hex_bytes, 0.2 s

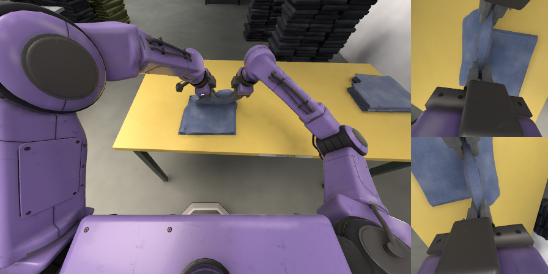R 136 417 486, -10 91 40, 1 -40 91, 9. L 29 418 487, 38 85 37, -1 40 -91, 11. Base. Head 0 58. Camera 1342, 0 85 53, 100 0 0

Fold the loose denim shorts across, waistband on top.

8017458027047FE7E5F167FF8B78008EF7E886CEF1800800800800800
